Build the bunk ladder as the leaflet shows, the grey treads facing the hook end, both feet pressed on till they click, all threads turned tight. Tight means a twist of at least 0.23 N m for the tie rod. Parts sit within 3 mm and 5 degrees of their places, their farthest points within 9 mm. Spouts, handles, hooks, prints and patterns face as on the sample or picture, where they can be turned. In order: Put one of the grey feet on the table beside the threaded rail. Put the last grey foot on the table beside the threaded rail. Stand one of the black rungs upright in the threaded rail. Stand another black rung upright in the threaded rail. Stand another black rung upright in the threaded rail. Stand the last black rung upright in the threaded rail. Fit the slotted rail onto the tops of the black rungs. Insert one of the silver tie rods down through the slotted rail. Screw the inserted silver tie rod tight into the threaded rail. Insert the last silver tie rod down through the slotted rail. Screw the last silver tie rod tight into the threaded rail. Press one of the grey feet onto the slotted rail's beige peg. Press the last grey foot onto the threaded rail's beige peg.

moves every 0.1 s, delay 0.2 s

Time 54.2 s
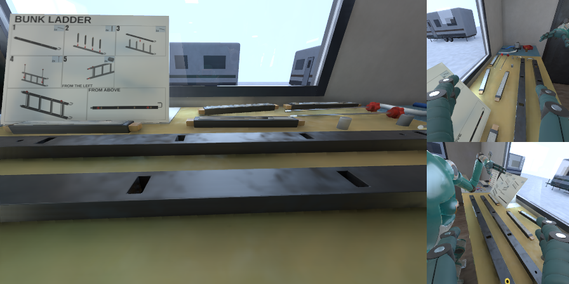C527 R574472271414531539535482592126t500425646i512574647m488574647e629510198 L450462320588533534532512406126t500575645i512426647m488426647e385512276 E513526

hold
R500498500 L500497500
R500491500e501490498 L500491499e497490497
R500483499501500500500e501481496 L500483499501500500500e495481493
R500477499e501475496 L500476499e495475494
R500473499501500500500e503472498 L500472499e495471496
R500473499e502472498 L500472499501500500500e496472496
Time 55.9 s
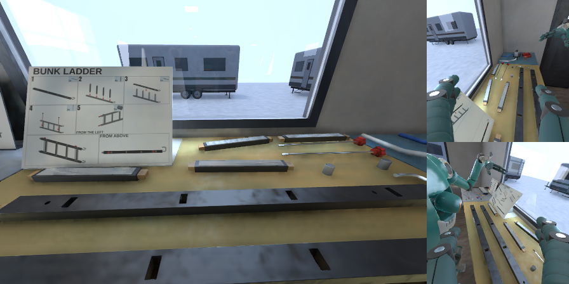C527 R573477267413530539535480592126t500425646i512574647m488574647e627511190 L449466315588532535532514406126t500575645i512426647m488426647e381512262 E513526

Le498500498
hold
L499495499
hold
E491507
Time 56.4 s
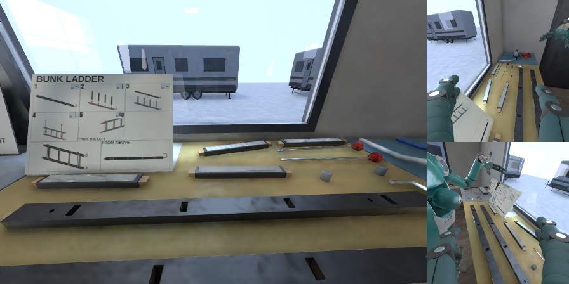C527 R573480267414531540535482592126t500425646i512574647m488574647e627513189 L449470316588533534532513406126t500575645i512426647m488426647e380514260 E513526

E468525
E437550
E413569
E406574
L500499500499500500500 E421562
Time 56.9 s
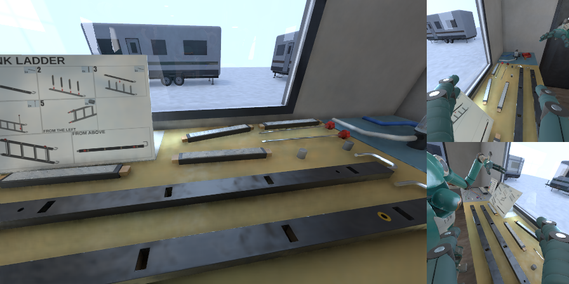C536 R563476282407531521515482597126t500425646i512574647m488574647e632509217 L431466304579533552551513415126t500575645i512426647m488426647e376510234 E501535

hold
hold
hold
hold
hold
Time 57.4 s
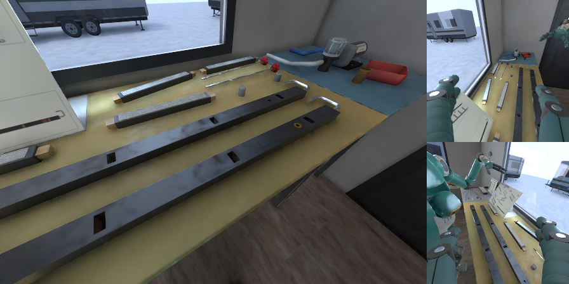C549 R547472299405531495489482598126t500425646i512574647m488574647e631504254 L414462284562533571572512432126t500575645i512426647m488426647e379505202 E485548

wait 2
B500500501
B500499508
B499498520
B498497533
B498497544
B498496554
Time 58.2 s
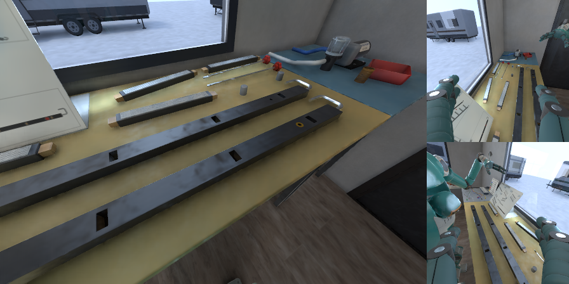C549 R547472299405531495488482598126t500425646i512574647m488574647e631504254 L414461284562533571572512432126t500575645i512426647m488426647e379505202 E485548

L500500500 B497495562
B497494569
B497494573
B497494576
B497494576
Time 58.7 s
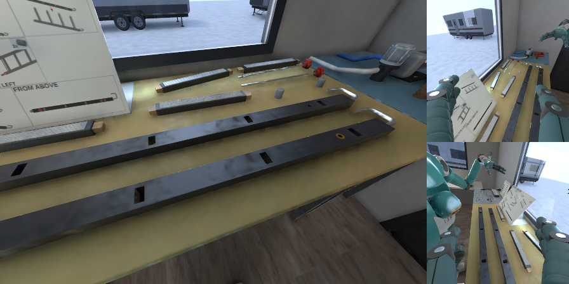C549 R547472299405531495488481598126t500425646i512574647m488574647e629504258 L414461284562533571572512432126t500575645i512426647m488426647e379505198 E485548

B497494574
B497494570
B497494565
B497495557
B498496548
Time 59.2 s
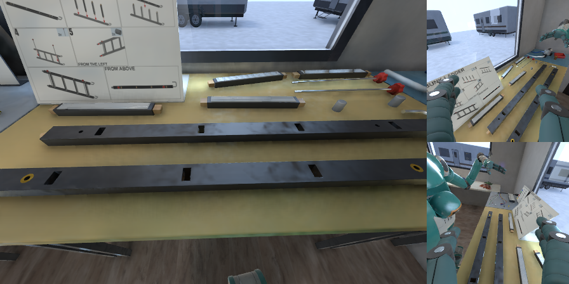C549 R547472299405531494488482598126t500425646i512574647m488574647e630504257 L414461284562533571572512432126t500575645i512426647m488426647e379505199 E485548

B499497537
B499498525
B499499512
hold
hold
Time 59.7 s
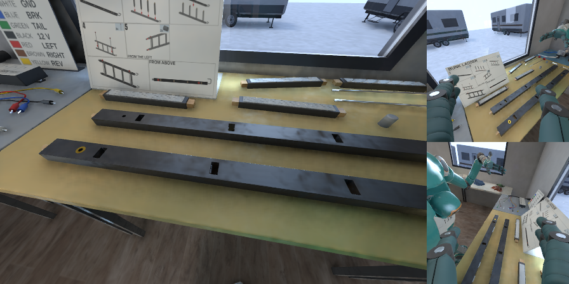C549 R547472299405531495488482598126t500425646i512574647m488574647e631504255 L414461284562533571572512432126t500575645i512426647m488426647e379505202 E485548

hold
hold
hold
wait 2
L503498500500501498500
L507495500499502495500e499498500
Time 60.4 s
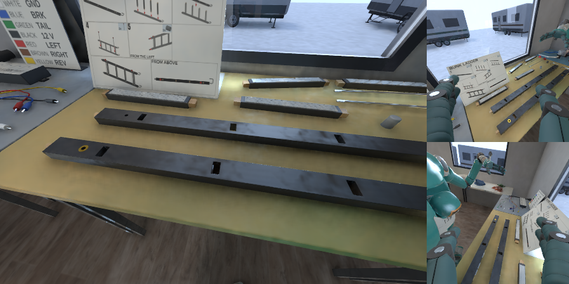C549 R547472299405531495488481598126t500425646i512574647m488574647e631504255 L414461284562533571572512432126t500575645i512426647m488426647e379505202 E485548

L511492500498503492500e497495499
L514488499497504489500e497494500
L518485499496505486500e497494501
L521481499494506483500e496492501
L522478498492507480500e495491501
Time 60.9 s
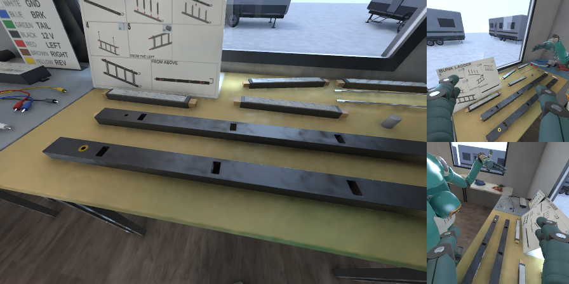C549 R547472299405531495488481598126t500425646i512574647m488574647e631504255 L421456283571524566569497427126t500575645i512426647m488426647e378503202 E485548

L523474497490508476500e495490501
L522472497487509473500e495489501
L519469498484509471500e495488501
L516467500480509468500e495487500
L512466503477509466500e494486500
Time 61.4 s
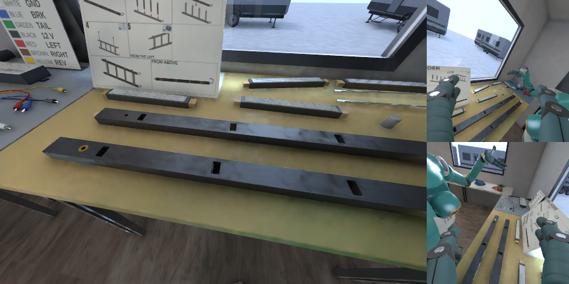C549 R547472299405531495488481598126t500425646i512574647m488574647e631504255 L433441282586500552546453425126t500575645i512426647m488426647e375496203 E485548

L505466508473509464500e494485500
L498468515469509462500e494484500
L492471521466508460500e495483499
L485478529463507459500e495483498
L479486536461506458500e495482498
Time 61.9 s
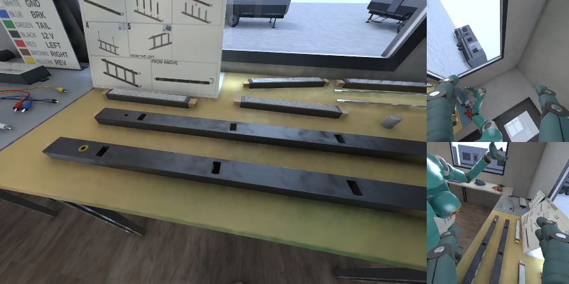C549 R547472299405531495488481598126t500425646i512574647m488574647e631504255 L434423288581466548484409462126t500575645i512426647m488426647e371487202 E485548

L473497543458504457500e495481497
L467509547457502456500e496481496
L463522548457499456500
L460536546456496456500
L457550542456493455500
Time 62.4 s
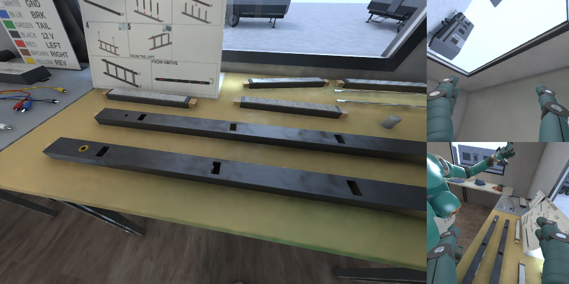C549 R547472299405531495488481598126t500425646i512574647m488574647e631504254 L418424312549458577417450525126t500575645i512426647m488426647e369477201 E485548

L456560534457489456500
L457569523458486458500
L459575511459483459500
L462578499461481461500
L464578486463478464500e500483495
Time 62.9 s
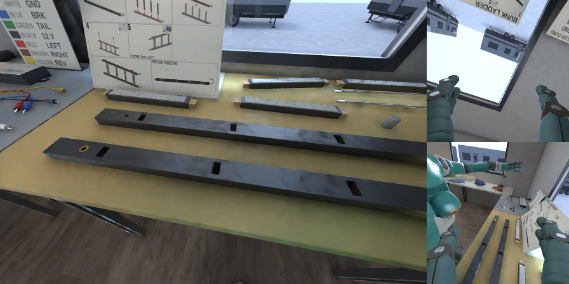C549 R547472299405531495488481598126t500425646i512574647m488574647e631504254 L393460328510507599411545506126t500575645i512426647m488426647e368466198 E485548

L466576475464475467500e500482494
L470571465465473470500e500483494
L474564457467472474500e501483496
L477555452470472478500e501486494
L479543451473473482500e501488494
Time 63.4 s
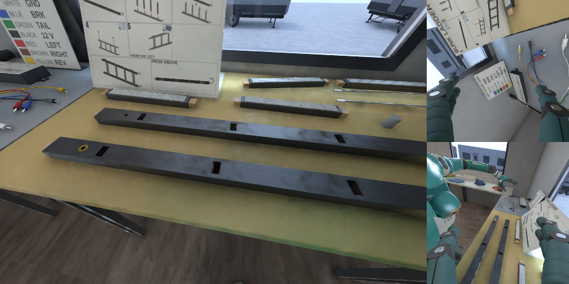C549 R547472299405531495488482598126t500425646i512574647m488574647e631504255 L375501311489567573465566434126t500575645i512426647m488426647e368457195 E485548

L483538451476475485500e501491495
Re499500501 L487527455479478488500e502489496
L490520460482480491500e502491498
L492515466485483493500e501494498
L494512472488487495500
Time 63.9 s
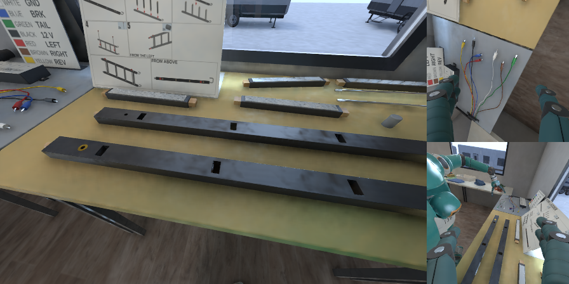C549 R547471299405531495488481598126t500425646i512574647m488574647e630504255 L366519284486593533518535408126t500575645i512426647m488426647e369451192 E485548

L496507479491490497500
L498503487495494498500
L499501494
L499500499499500500500
L500500501499500500500
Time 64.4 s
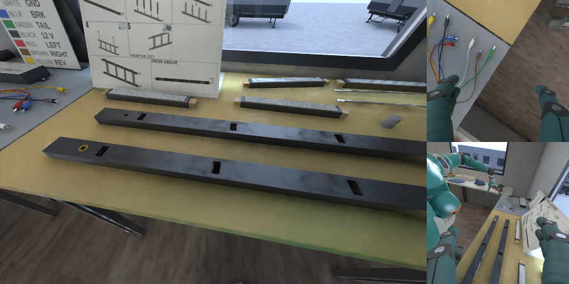C549 R547472299405531495488481598126t500425646i512574647m488574647e630504255 L364523274488598518535521409126t500575645i512426647m488426647e369449191 E485548

hold
L500500500
hold
B500500498
B499501490
B497501476
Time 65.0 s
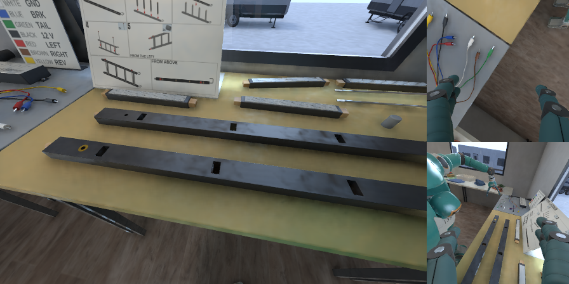C549 R547472299405531495488481598126t500425646i512574647m488574647e630504255 L364523274488598517535520408126t500575645i512426647m488426647e369449191 E485548

L500500500 B494502460
B492503447
B491503437
B491503431
B490504431
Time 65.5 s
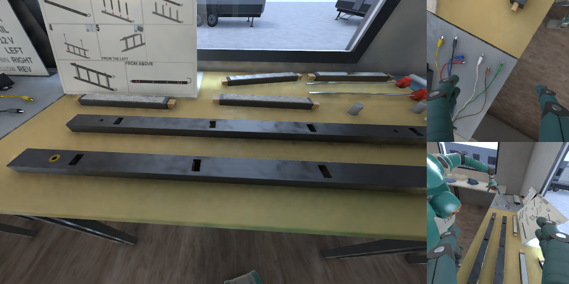C549 R547472299405531495488481598126t500425646i512574647m488574647e630504255 L365523274488598517535520408126t500575645i512426647m488426647e369450191 E485548

B491504434
B492503441
B493502452
B495502466
B498501481
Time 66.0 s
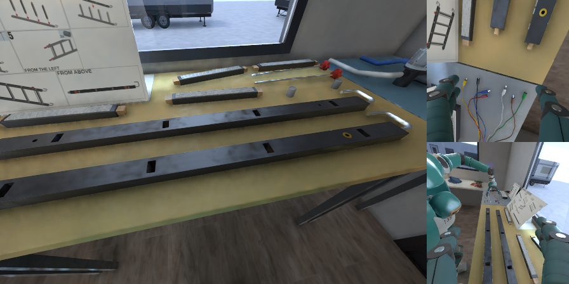C549 R547471299405531495489481598126t500425646i512574647m488574647e630504255 L365523274488598517535520408126t500575645i512426647m488426647e369450191 E485548

hold
hold
hold
hold
hold
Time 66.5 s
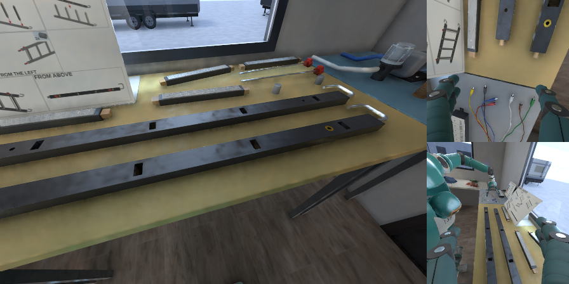C549 R547472299405531495488481598126t500425646i512574647m488574647e630504255 L364523274488598517535520408126t500575645i512426647m488426647e369450191 E485548

hold
hold
R510509509506499495500t500508500i500492500m500492500
R520518517511499490500t500512500i500488500m500488500
R524521521513499488500t500511500i500489500m500489500
R523521521513498488500t500509499i500490499m500490499
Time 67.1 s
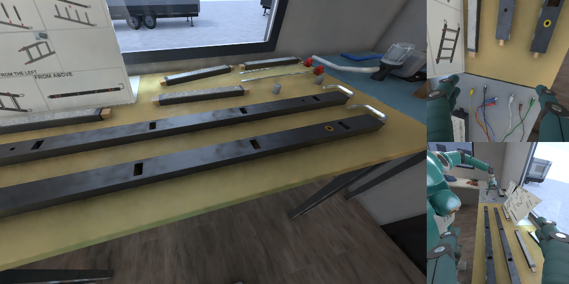C549 R550474302407536496487476596124t500429646i512570647m488570647e631503255 L365523274488598517535520408126t500575645i512426647m488426647e369450191 E485548

R522521521513497488500t500507500i500489500m500489500
R522521521513497487500t500506500i500489500m500489500
R521522522512497487500t500506500i500488500m500488500
R520522523512497487500t500507500i500489500m500489500
R519522523512496487500t500507500i500489500m500489500
